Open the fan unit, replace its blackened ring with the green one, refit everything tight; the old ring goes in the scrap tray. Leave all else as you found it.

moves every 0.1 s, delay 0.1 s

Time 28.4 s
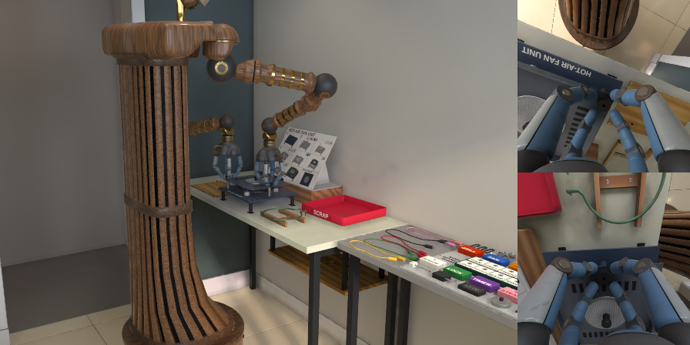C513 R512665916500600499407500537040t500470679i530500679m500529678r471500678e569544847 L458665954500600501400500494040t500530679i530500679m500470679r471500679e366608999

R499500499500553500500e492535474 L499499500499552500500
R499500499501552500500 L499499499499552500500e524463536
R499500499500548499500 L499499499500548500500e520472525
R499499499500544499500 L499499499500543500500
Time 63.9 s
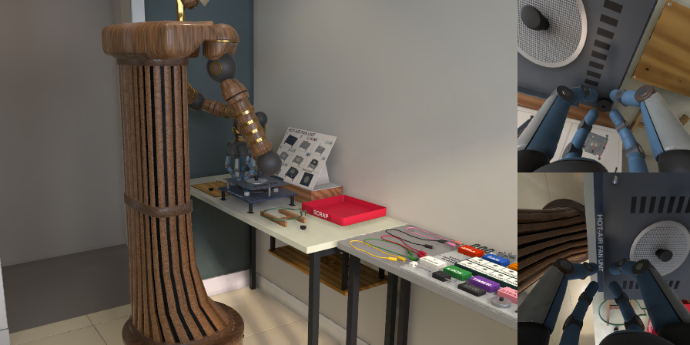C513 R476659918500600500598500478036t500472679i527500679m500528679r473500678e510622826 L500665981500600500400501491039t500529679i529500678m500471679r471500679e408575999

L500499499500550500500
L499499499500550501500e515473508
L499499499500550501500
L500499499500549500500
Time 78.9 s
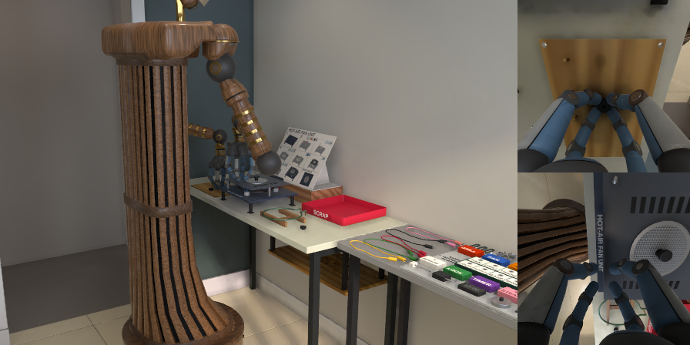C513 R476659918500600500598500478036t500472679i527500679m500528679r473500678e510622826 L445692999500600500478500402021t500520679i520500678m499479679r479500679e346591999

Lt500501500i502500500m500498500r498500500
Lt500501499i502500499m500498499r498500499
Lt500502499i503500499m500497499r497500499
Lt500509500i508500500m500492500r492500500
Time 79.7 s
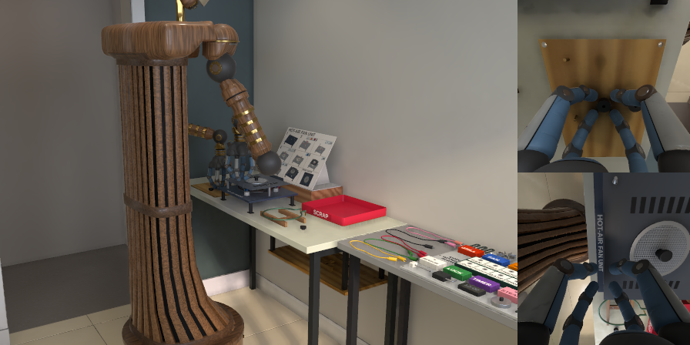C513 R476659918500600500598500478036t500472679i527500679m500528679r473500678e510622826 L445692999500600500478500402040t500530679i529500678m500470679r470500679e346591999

hold
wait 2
L500487499t500499500i499500500m500501500r501500500
L500472499t500497499i495500498m500504498r506500498
L500459499t500499500i498500500m500502500r503500500
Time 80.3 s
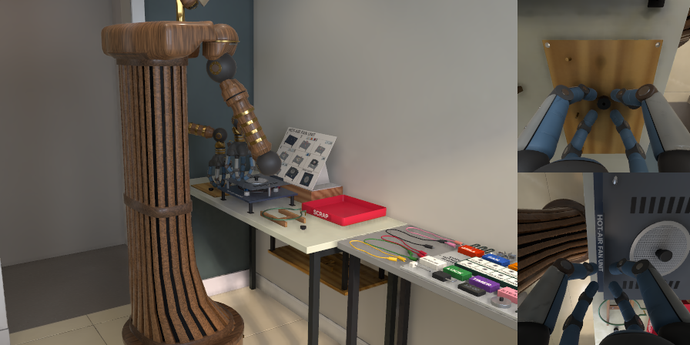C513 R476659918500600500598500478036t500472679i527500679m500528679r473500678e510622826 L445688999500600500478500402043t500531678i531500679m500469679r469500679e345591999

L501452498t500499500i498500499m500502500r502500499e495483511
L504448496t500496498i494500497m500506498r506500497e500483513
L510450493500500500500t500500501i501500500m500499500r499500500e508488513
L524460488t500498499i496500499m500503499r504500499e525497514
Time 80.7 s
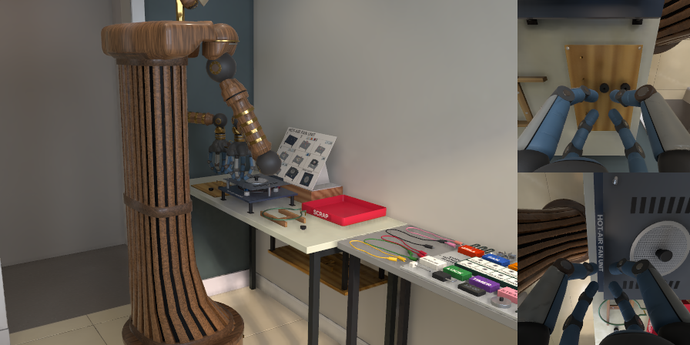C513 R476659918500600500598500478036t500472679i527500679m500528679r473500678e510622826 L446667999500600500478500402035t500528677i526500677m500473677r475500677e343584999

L538472481t500496498i493500497m500507497r508500497e542507514
L546486476t500499501i501500502m500499502r498500502e552513511
L548496475t500500501i501500501m500499501r499500501
L549499474t500497499i497500499m500503499r503500499
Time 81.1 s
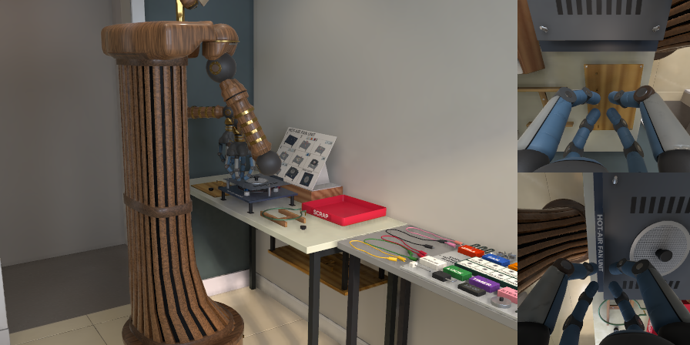C513 R476659918500600500598500478036t500472679i527500679m500528679r473500678e510622826 L463657994500600500478500402031t500526678i524500677m500475677r477500677e359585999

L548499474t500501501i503500501m500498501r497500501
L548499475e556509499
L548499475e556505497
L548499475e555505493
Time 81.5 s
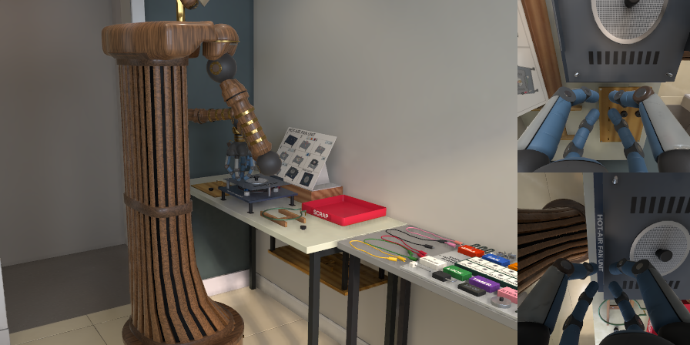C513 R476659918500600500598500478036t500472679i527500679m500528679r473500678e510622826 L484657983499600500478500402034t500527679i527500678m500474678r474500678e384591999

L548499475e553503491
L548500475e553501490
L546500476e550499488
L538502481e539499488
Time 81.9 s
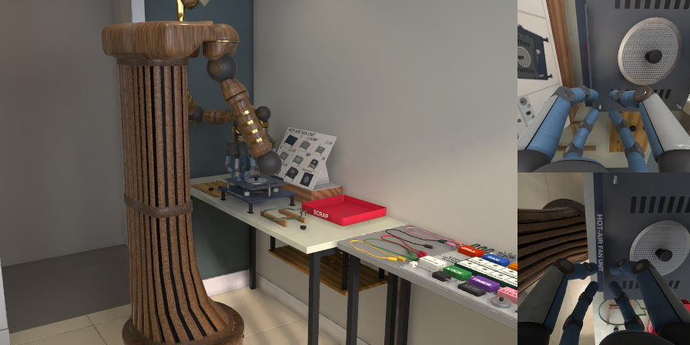C513 R476659918500600500598500478036t500472679i527500679m500528679r473500678e510622826 L506657971499600500478499402035t500527679i528500678m500473679r473500679e409593999

L527503486e527499491
L513502493
hold
hold
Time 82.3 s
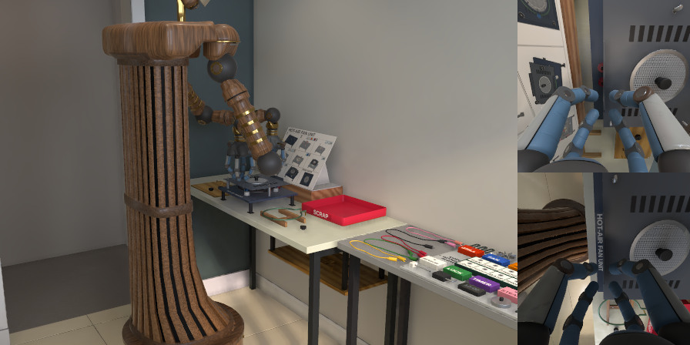C513 R476659918500600500598500478036t500472679i527500679m500528679r473500678e510622826 L516658966499600500478500402035t500527679i528500678m500473679r473500679e422592999

hold
hold
hold
L499500500
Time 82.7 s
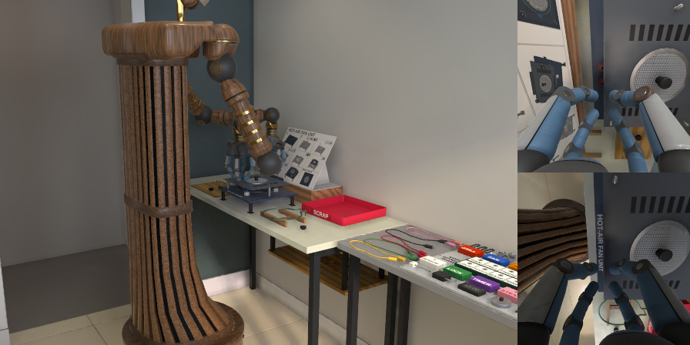C513 R476658918500600500598500478036t500472679i527500679m500528679r473500678e510622826 L516658966500600500478500402035t500527679i528500678m500473679r473500679e421592999

hold
hold
hold
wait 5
R500506499e512493500 L499506499
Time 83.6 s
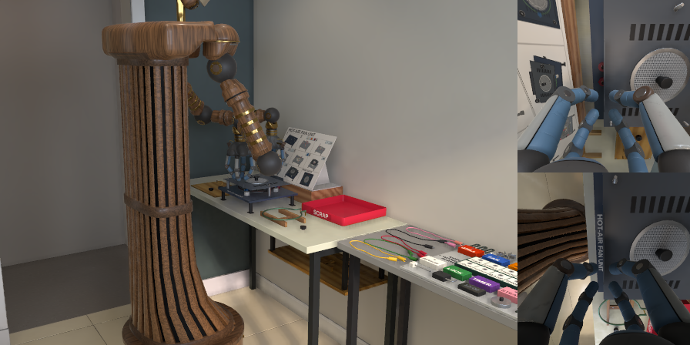C513 R476659918500600500598500478036t500472679i527500679m500528679r473500678e510622826 L516658966500600500478500402035t500527679i528500678m500473679r473500679e421592999

R500513499e522488500 L499513499
R500514499e520489500 L499514499
R500511499e514492500 L499512499
R499507499e512493501 L498508499
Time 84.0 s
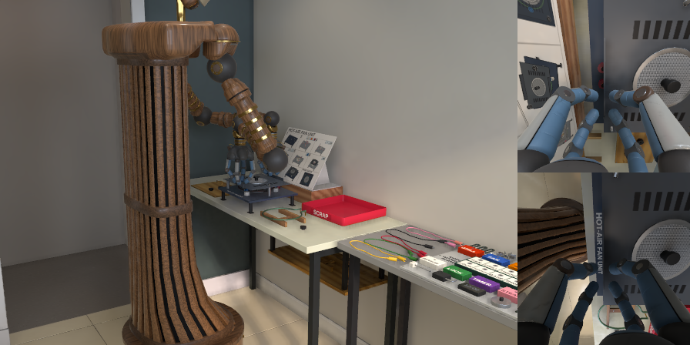C513 R476664918500600500598500478036t500472679i527500679m500528679r473500678e517619826 L516664967500600500478500402035t500527679i528500678m500473679r473500679e420594999

R499504499e512493502 L498504499
R499502500e511493503 L499502500
R500502500e510493503 L500501500
hold
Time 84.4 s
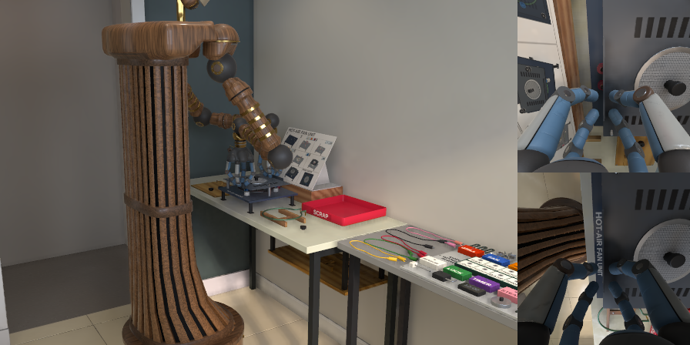C513 R476666918500600500598500478036t500472679i527500679m500528679r473500678e522616827 L515666967500600500478500402035t500527679i528500678m500473679r473500679e420595999

L499500499
Rt500503500i498500500m500497500r502500500 Lt500497499i498500500m500502500r502500500
Rt500505500i495500500m500495500r504500500 Lt500495500i496500500m500505500r504500500
Rt500505500m500495500 Lt500495500r505500500
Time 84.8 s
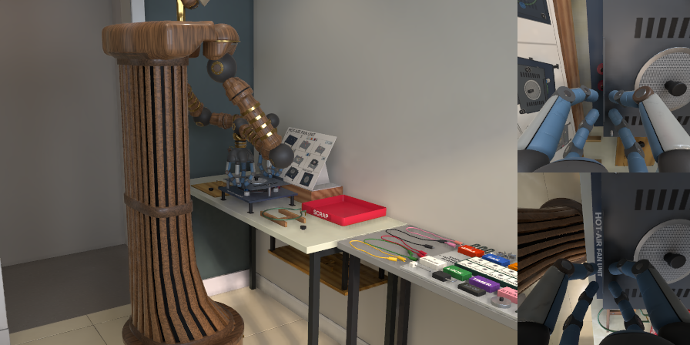C513 R476666918500600500598500478034t500473679i527500679m500526679r474500679e523615827 L515666966500600500478500402033t500526679i527500679m500473679r473500679e420595999

Rt500505500i495500500m500494500r504500500 Lt500496500i496500500m500505500r504500500
R499500499t500505500i495500500m500494500r504500500 Lt500495500i496500500m500505500r505500500
Rt500505500i495500500m500494500r504500500 Lt500495500i496500500m500505500r505500500
Rt500506500i495500500m500494500r505500500 Lt500496500i495500500m500505500r505500500
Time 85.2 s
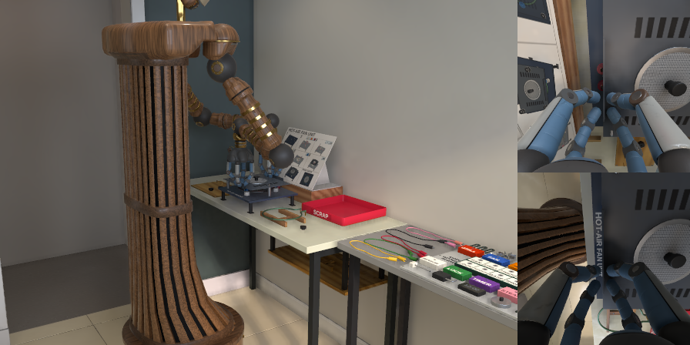C513 R476666918500600500598500478020t500480679i521500679m500520679r478500679e523615827 L515666966500600500478500402021t500520679i523500679m500479679r479500679e420595999

Rt500506500i495500500m500494500r505500500 Lt500495500i495500500m500505500r505500500
Rt500506500i495500500m500494500r505500500 Lt500495500i495500500m500505500r505500500
Rt500501500i494500500m500494500r505500500 Li495500500m500506500r505500500
Rt500500499i494500499m500499499r505500500 Lt500500499i495500500m500506500r505500500
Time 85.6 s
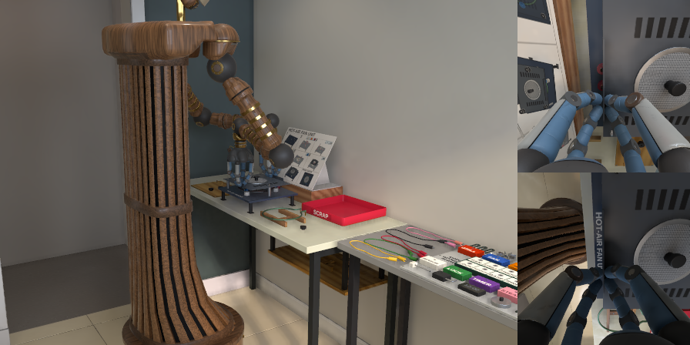C513 R476666918500600500598500478009t500485680i515500679m500514680r484500679e523615827 L515666966500600500478500402010t500514679i517500679m500484679r485500679e420595999

Ri494500500r505500500 Lt500501500i495500500m500501499r505500500
Rt500506497i494500497m500493496r505501497 Lt500499499i499500499m500503498r501500499
Rt500514493i485500490m500481490r516501490 Lt500491496i489500494m499513493r510499494
Rt500520489i475499482m500471482r526501482 Lt500484491i479500486m499524486r521499486
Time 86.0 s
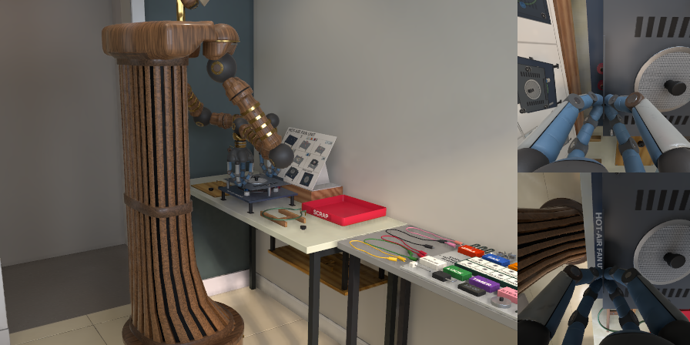C513 R476666918500600500598500478008t500485679i512500680m500513679r486499680e523615827 L515666967500600500478500402009t500515679i515500679m501486679r487501679e420595999

Rt500521487i472499479m500470479r528501480 Lt500480488i472500481m499530480r528499480
Ri473500481m500471480
Rr526502482
Li475500482m499528480
Rt500519488
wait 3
L499498499
hold
hold
R499494499e506496504 L499494499
